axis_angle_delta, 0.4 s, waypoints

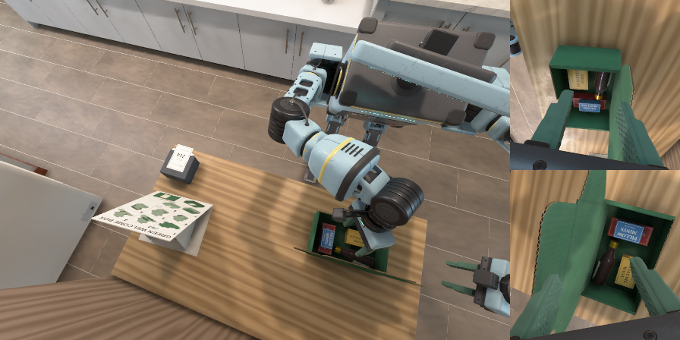R 594 -62 1115, 27 -3 -96, -87 -44 -23, 70. L 612 208 1057, -7 -39 -92, 98 -19 0, 44. Base. Camera 698 -256 1771, -32 -16 -94, -27 96 -7

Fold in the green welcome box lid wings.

right position: 5.2 0.3 3.3; rotation: 0.10 -0.24 -0.97 26.0
left position: 4.5 -2.2 -1.3; rotation: -0.18 0.20 0.96 11.3
base: 0.0 0.0 0.0
